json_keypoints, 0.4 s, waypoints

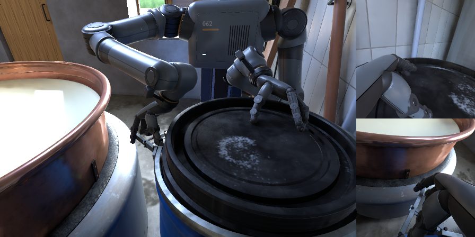R 501 -208 814, 40 -4 -91, -55 -81 -21, 72, tips 5 -17 117, 28 99 125, 6 44 75, -13 40 67. L 475 133 906, 72 -18 -66, -40 -89 -20, 90, tips 19 0 124, 29 -106 123, 6 -107 125, -18 -106 121. Camera 970 -5 1189, -84 -18 -51, -19 98 -3
{"right": {"points": [452.3, -203.4, 923.5, 526.0, -170.7, 823.4, 475.0, -245.3, 804.1], "thumb": [5.1, -17.4, 116.8], "index": [28.4, 99.2, 124.8], "middle": [5.6, 44.0, 74.9], "ring": [-13.1, 40.3, 66.7]}, "left": {"points": [388.3, 154.7, 985.6, 453.1, 83.8, 895.1, 497.3, 182.2, 916.6], "thumb": [18.8, 0.0, 123.9], "index": [29.1, -106.0, 123.5], "middle": [5.6, -107.0, 124.6], "ring": [-17.9, -106.4, 121.1]}}

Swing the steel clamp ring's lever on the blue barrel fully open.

{"right": {"points": [453.8, -213.3, 922.0, 523.7, -172.5, 821.9, 482.8, -254.6, 803.5], "thumb": [31.2, -18.2, 118.5], "index": [28.6, 99.1, 124.8], "middle": [5.6, 44.0, 74.8], "ring": [-13.1, 40.3, 66.6]}, "left": {"points": [395.2, 152.7, 969.8, 456.5, 77.6, 878.4, 502.9, 182.1, 897.1], "thumb": [12.0, 5.9, 122.4], "ring": [-16.9, -91.7, 124.1]}}
